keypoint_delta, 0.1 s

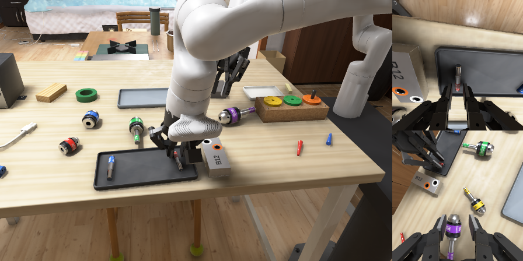R 78 310 670, -22 89 -41, -58 22 79, 42. L -23 377 485, -13 94 32, -96 -3 -29, 20. Camera 413, 3 56 83, 100 -5 0

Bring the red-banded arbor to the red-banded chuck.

R458494488485492492472482483 L500506501520501506481499495
